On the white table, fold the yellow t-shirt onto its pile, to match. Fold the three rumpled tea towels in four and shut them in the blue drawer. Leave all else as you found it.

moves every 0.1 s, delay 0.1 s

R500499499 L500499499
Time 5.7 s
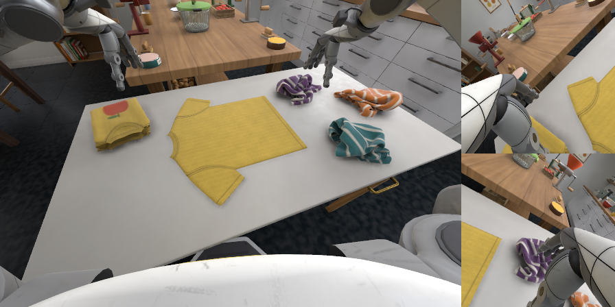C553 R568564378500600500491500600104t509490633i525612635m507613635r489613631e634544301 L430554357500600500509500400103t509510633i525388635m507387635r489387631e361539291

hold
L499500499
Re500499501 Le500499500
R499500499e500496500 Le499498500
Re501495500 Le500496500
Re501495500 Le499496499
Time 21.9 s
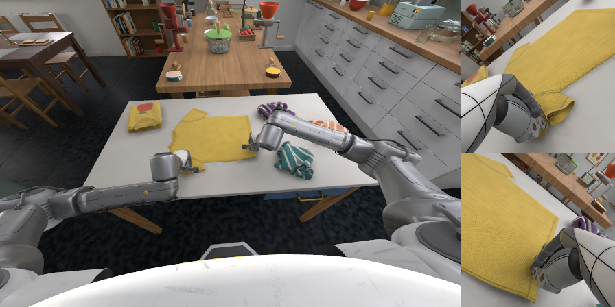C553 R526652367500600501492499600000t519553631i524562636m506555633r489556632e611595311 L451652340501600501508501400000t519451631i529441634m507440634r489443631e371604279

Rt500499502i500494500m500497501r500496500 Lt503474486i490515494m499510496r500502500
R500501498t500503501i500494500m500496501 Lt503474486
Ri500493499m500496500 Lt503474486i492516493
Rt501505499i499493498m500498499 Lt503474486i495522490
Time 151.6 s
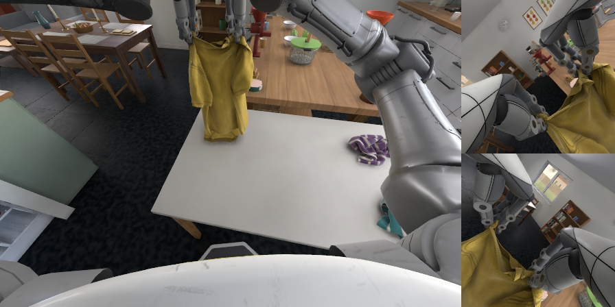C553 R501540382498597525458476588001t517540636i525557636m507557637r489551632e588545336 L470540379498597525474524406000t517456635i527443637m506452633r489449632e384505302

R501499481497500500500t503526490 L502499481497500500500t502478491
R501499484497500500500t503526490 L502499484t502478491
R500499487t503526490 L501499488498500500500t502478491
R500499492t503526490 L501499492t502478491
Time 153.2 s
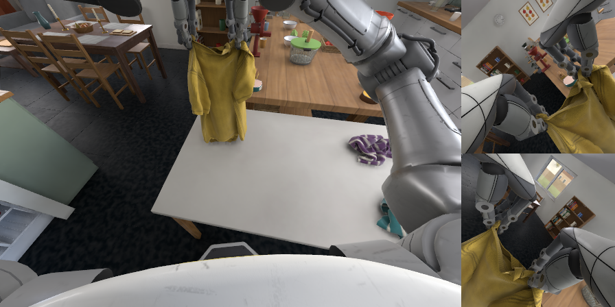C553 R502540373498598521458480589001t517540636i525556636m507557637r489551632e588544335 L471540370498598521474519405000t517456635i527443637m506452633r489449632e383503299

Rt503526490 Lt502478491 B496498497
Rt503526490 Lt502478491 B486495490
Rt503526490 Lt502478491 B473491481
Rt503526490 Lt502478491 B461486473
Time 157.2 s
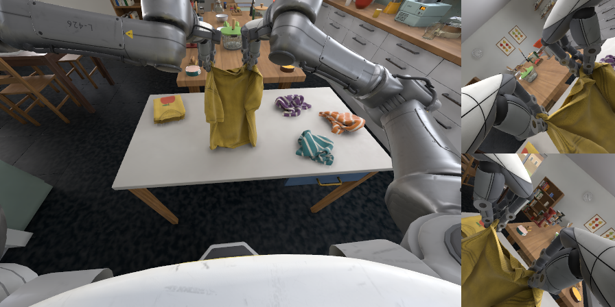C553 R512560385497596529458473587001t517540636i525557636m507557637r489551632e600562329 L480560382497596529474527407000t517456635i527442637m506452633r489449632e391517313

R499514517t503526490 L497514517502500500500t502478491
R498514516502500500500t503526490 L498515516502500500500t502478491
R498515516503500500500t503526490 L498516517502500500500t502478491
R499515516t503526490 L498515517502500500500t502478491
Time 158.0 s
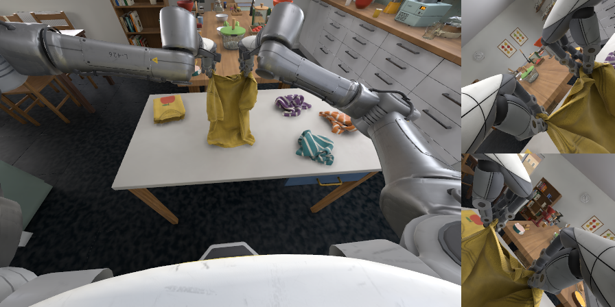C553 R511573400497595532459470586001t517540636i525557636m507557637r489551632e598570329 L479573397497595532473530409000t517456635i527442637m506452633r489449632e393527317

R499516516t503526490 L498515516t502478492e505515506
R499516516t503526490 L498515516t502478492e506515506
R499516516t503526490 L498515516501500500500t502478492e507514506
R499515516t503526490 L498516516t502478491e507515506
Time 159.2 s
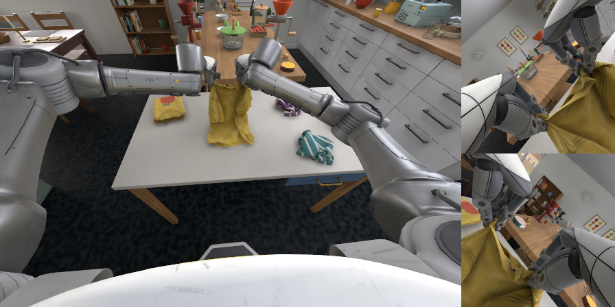C553 R510594423497594533458469585001t517540636i525557636m507557637r489551632e589579330 L477595420497594534473532409000t517456635i527442637m506452633r489449632e401544324

R499508508t503526490 L499508507t502479491
R499504504501500500500t503526490 L499504504t502479491
R500501500t503526490 Lt502478491
Rt503526490e499498501 L500499499t502478492
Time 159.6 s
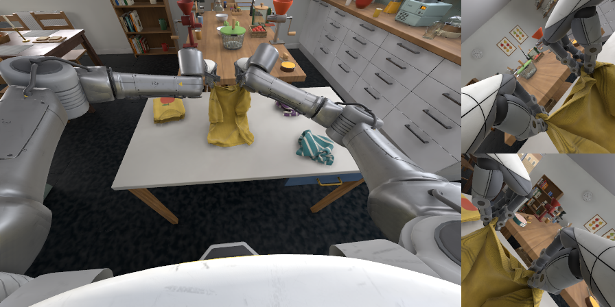C553 R509599427497594534458468585001t517540636i525557636m507557637r489551632e586581331 L476599424497594534474532409000t517456635i527442637m506452633r489449632e404547324

Rt503526490 Lt502478492
Rt503526490 Lt502478491
Rt503526490 Lt502478491
Rt503526490 Lt502479491
R500497498t503526490 L500498497t502479491
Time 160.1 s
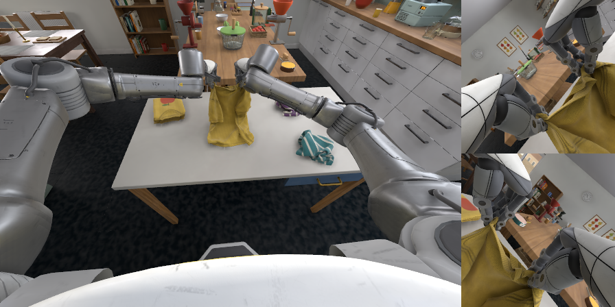C553 R509599427497594534458468585001t517540636i525557636m507557637r489551632e587580331 L476599424497594534474532409000t517456635i527442637m506452633r489449632e404548325

R500492493t503526490e498500501 L500492493t502479491e500493500
R500486487t503526490e504495500 L500486487t502478492
R500479480t503526490 L500479480499500500500t502478492
R500475476499500500500t503526490 L500475476t502478492
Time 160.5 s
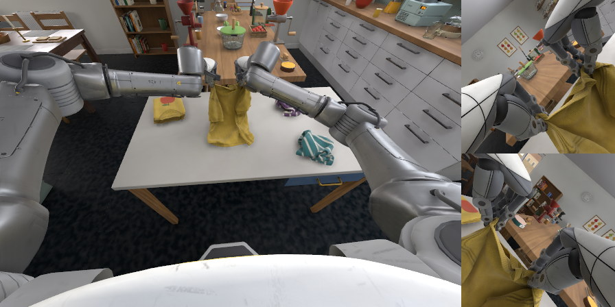C553 R509594422497594534458468585001t517540636i525557636m507557637r489551632e589578330 L476594419498594534474532409000t517456635i527442637m506452633r489449632e401543323

R500473475t503526490 L501473475t502478491
R500473475498500500500t503526490 L501474475498500501500t502479491
R500473475t503526490 L501474475t502479491
R500473475t503526490 L502473475498500500500t502479491e495478494
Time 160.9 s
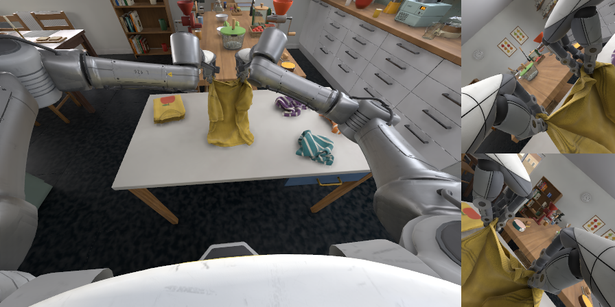C553 R510583412497594533458469585001t517540636i525557636m507557637r489551632e593574330 L477583409497594533473531409000t517456635i527442637m506452633r489449632e396535320

R501474475499500500500t503526490 L501474475t502478491e494478493
R501474474498500500500t503526490 L500474474t502478492
R500473474t503526490 L501474474498500500500t502478492
R500473475498500499500t503526490 L501475475497500500500t502478491
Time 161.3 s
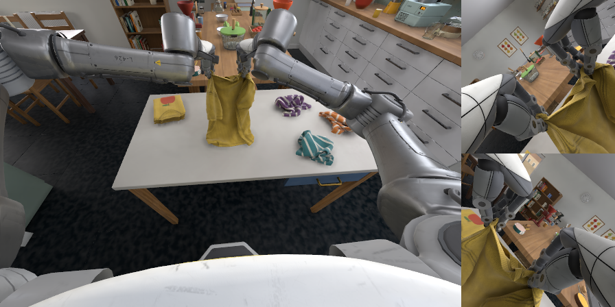C553 R510574403496595532458470586001t517540636i525557636m507557637r489551632e596571330 L477574400497595532474530408000t517456635i527442637m506452633r489449632e393529318

R500474475497500499500t503526490 L501474475497500500500t502478491
R501474474497500500500t503526490 L500474475497500501500t502478491
R501474474497500500500t503526490 L501474474497500501500t502479491
R501474474497500499500t503526490 L501474474497500500500t502479491e497479490
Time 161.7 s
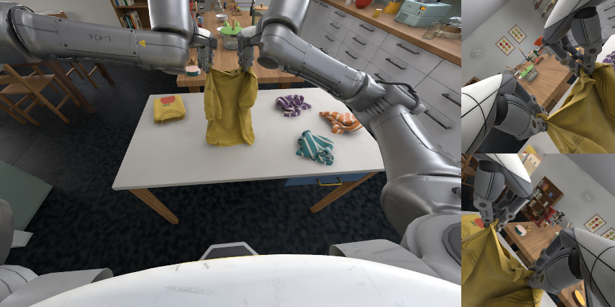C553 R510564392497596529458472587001t517540636i525557636m507557637r489551632e597564330 L478563389497596528474526407000t517456635i527442637m506452633r489449632e391521314

R500474474497500499500t503526490 L501475473t502478491e497479489
R500475473497500500500t503526490e500479502 L500476473498500500500t502478492
R500476472497500500500t503526490 L500477473497500500500t502478492
R500478472497500499500t503526490 L500478473497500500500t502478491
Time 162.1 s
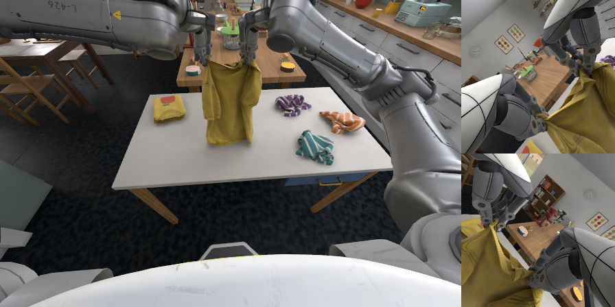C553 R511552380497597525458476588001t517540636i525556636m507557637r489551632e598554331 L478552377498597525474523406000t517456635i527442637m506452633r489449632e388510308

R500481474t503526490 L500480474497500500500t502478491
R500483476498500500500t503526490 L499483476497500500500t502478491
R499487481498500500500t503526490 L499488481t502479491
R499491487498500499500t503526490 L499492486t502479491
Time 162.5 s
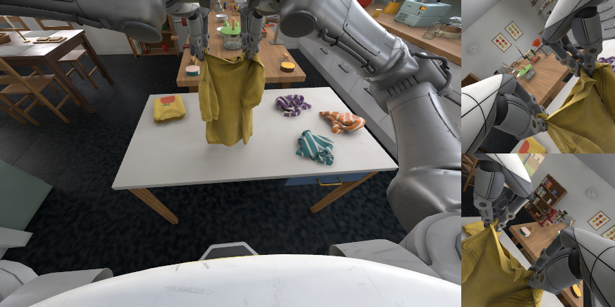C553 R510545370497597522458479588001t517540636i525556636m507557637r489551632e598549332 L478545367498598522474521406000t517456635i527442637m506452633r489449632e386505304

R499495493t503526490 L500495493499500500500t502478491
Rt503526490 L500498497t502478491
Rt503526490 L500499499t502478492
Rt503526490 Lt502478492
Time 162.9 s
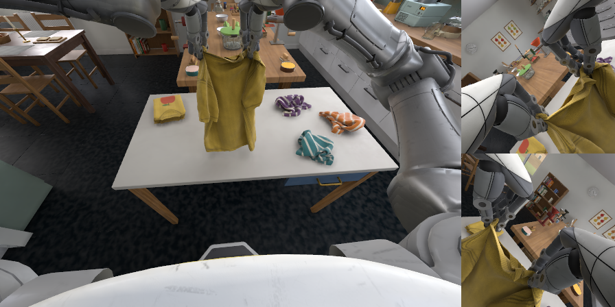C553 R510544368498598521458480589001t517540636i525556636m507557637r489551632e597547332 L478544366498598521474520406000t517457635i527443637m506452633r489449632e386504303

Rt503526490 Lt502478491
Rt503526490 Lt502478491 B497499500
Rt503526490 Lt502478491 B487497500
Rt503526490 Lt502478491 B473495500
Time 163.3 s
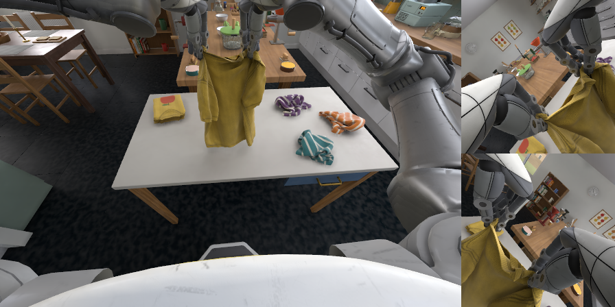C554 R510545368498598521458481589001t517540636i525556636m507557637r489551632e598547330 L478545365498598520474519405000t517456635i527442637m506452633r489449632e387503301

Rt503526490 Lt502478491 B460493500
Rt503526490 Lt502478491 B450491499
Rt503526490 Lt502478491 B443489499
Rt503526490 Lt502478491 B440489500
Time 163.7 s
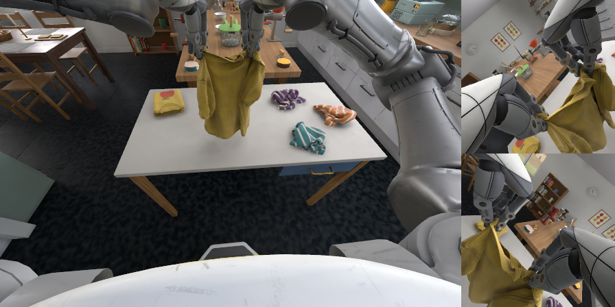C553 R510544367498598521458480588001t517540636i525556636m507557637r489551632e597547335 L478544365498598521474520406000t517456635i527442637m506452633r489449632e385503305

Rt503526490 Lt502478491 B441489500
Rt503526490 Lt502478491 B445490499
Rt503526490 Lt502478491 B453491499
Rt503526490 Lt502478491 B464493500
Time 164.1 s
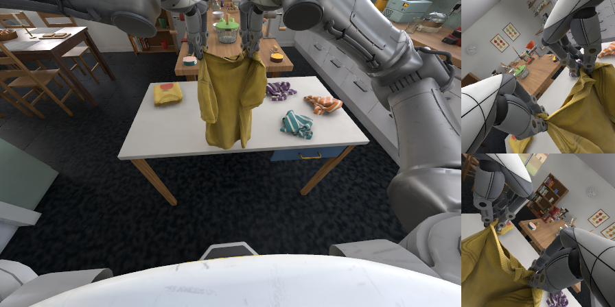C553 R510544369498598521458480588001t517540636i525556636m507557637r489551632e597548333 L478544366498598521474520406000t517456635i527442637m506452633r489449632e386504304

Rt503526490 Lt502478491 B477496500
R499501502t503526490 Lt502478491 B490498500
Rt503526490 Lt502478491
Rt503526490 Lt502478491
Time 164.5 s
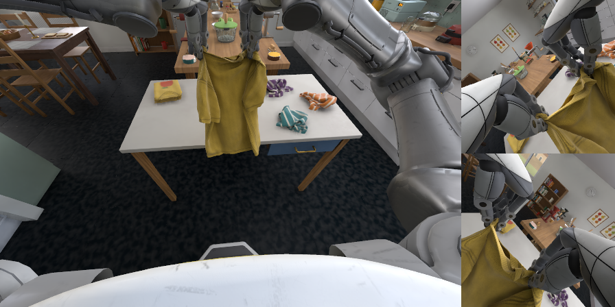C553 R510544369498598521458480589001t517540636i525556636m507557637r489551632e597548333 L478544367498598521474520405000t517456635i527442637m506452633r489449632e386504304

Rt503526490 Lt502478491
Rt503526490 Lt502478491
Rt503526490 Lt502478491
Rt503526490 Lt502478491
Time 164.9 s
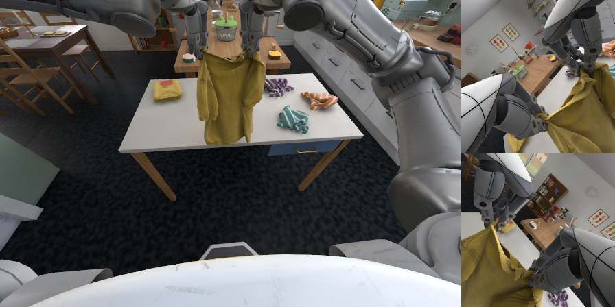C553 R510544368498598521458480588001t517540636i525556636m507557637r489551632e597547332 L478544365498598521474520406000t517456635i527442637m506452633r489449632e386504303

Rt503526490 Lt502478491
Rt503526490 Lt502478491
Rt503526490 Lt502478491
Rt503526490 Lt502478491
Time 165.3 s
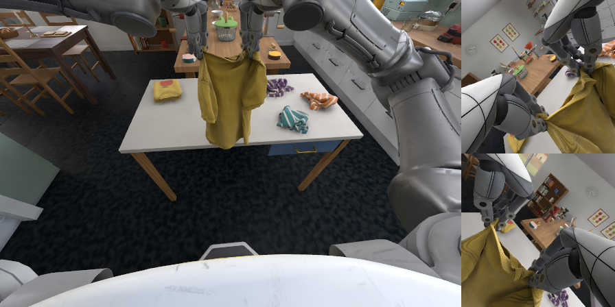C553 R510544368498598521458480589001t517540636i525556636m507557637r489551632e597547332 L478544366498598521474520405000t517456635i527442637m506452633r489449632e386504302

R500500497t503526490 L500500497t502478491
R499509498t503526490 L499509498t502478491
R497519499499500500500t503526490 L497519499499500500500t502478491
R495529500t503526490 L496529500t502478491
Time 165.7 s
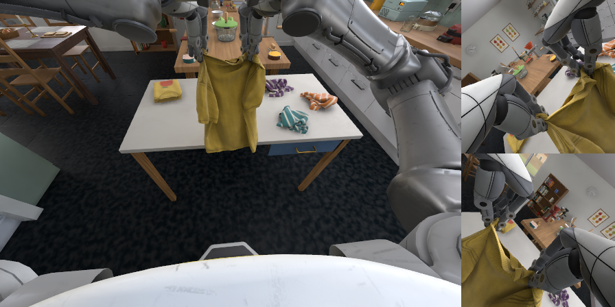C553 R510548368498598521458480589001t517540636i525556636m507557637r489551632e597550332 L477548366498598520474519405000t517456635i527442637m506452633r489449632e385506304

R495536499498500500500t503526490 L495536499498500500500t502478491
R495538498t503526490 L495539498t502478491
R495538498498500500500t503526490 L495539498499500500500t502478491e495522507
R495538498t503526490 L496538498498500500500t502478491e496522507
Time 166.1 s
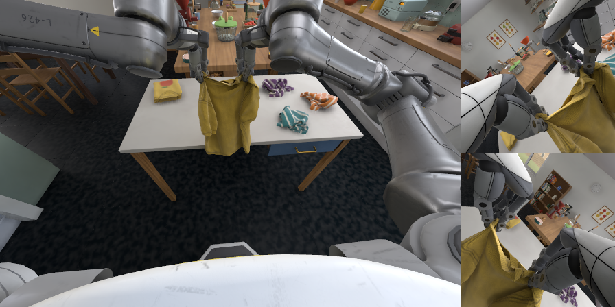C553 R508565368498598518458483589001t517540636i525556636m507557637r489551632e598561331 L475565365498598518474517405000t517456635i527442637m506452633r489449632e383515306

R496538499498500500500t503526490 L496538498t502478491e496524507
R497539499t503526490 L497539498498500499500t502478491e497526507
R497539499498500499500t503526490 L497539499t502478491e496526506
R497539499t503526490 L497538499499500500500t502478491
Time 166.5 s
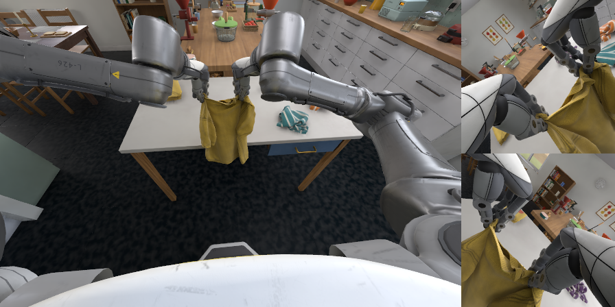C553 R506579368498599516458485589001t517540636i525556636m507557637r489551632e598569329 L474579365499599516474515405000t517456635i527442637m506452633r489449632e382522308

R497538499498500500500t503526490 L496538499498500500500t502478491
R498538499497500500500t503526490 L497539499497500500500t502478491
R498539500496500500500t503526490 L497540500496500500500t502478491
R498541502496500500500t503526490 L497540502495500499500t502478491e500523504
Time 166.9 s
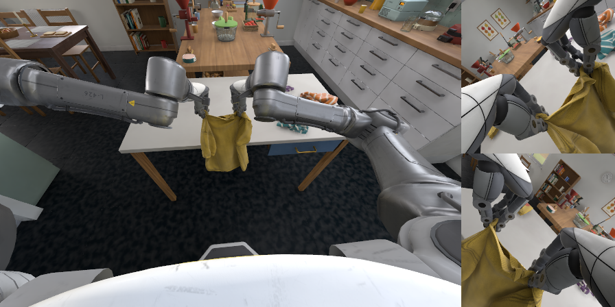C553 R505598368499599511458490590001t517540636i525556636m507557637r489551632e599582325 L473599365498599511474510404000t517456635i527442637m506452633r489449632e381537311

R498541504495500500500t503526490 L497540504495500499500t502478491
R498540505495500500500t503526490 L497539504495500499500t502478491
R498538505495500500500t503526490e498514494 L497538505495500499500t502478491
R499535507496500499500t503526490e497510496 L498535507496500499500t502478491
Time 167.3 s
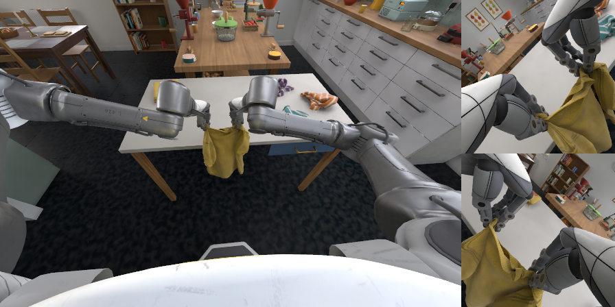C553 R504616370500600503458497591001t517540636i525556636m507557637r489551632e598590322 L471616367500600503474503403000t517456635i527442637m506452633r489449632e382546313

R499531510496500499500t503526490e495511497 L499531510496500500500t502478491
R499528517495500500500t503526490 L498528517495500500500t502478491
R498524523495500500500t503526490 L497525524495500499500t502478491
R498520528496500500500t503526490 L497521528496500499500t502478491
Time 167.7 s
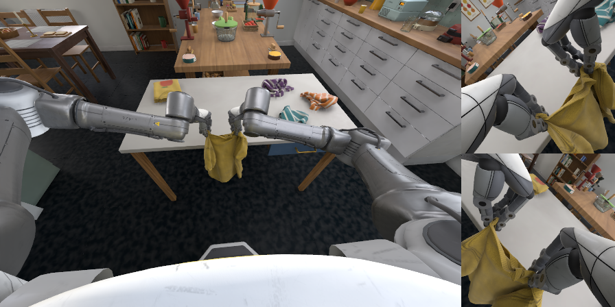C553 R503628376501600496458504591001t517540636i525556636m507557637r489551632e596593321 L471628373500600496474496403000t517456635i527442637m506452633r489449632e384552315

R497516529497500500500t503526490 L497516528497500500500t502478491e516505510
R498510524t503526490 L498510524498500500500t502478491e515501509
R499506517499500500500t503526490 L499505518t502478491
R500502509t503526490 L499502508t502478491
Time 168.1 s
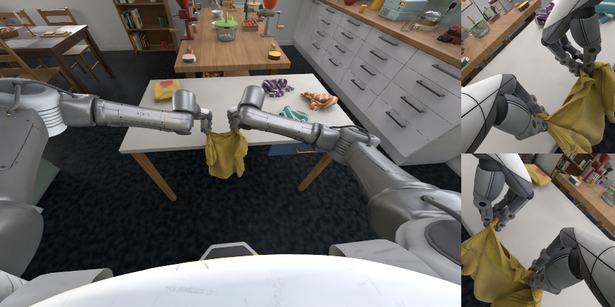C553 R502636387501600491457509590001t517540636i525556636m507557637r489551632e590593324 L470636385500600491474491404000t517456635i527442637m506452633r489449632e391555318

Rt503526490 Lt502478491
Rt503526490 Lt502478491
Rt503526490 Lt502478491
Rt503526490 Lt502478491
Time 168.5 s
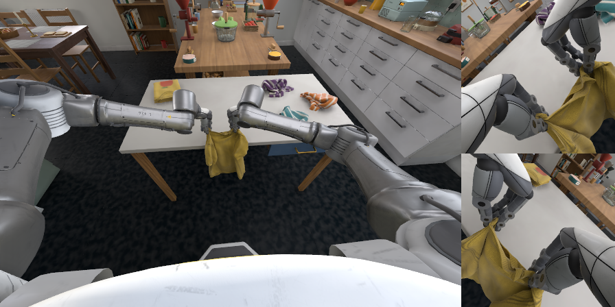C553 R502636388501600491457508590001t517540636i525556636m507557637r489551632e589593324 L470636385501600492474492404000t517456635i527442637m506452633r489449632e391555318

Rt503526490 Lt502478491
Rt503526490 Lt502478491
R501498499t503526490 Lt502478491
Rt503526490 Lt502478491
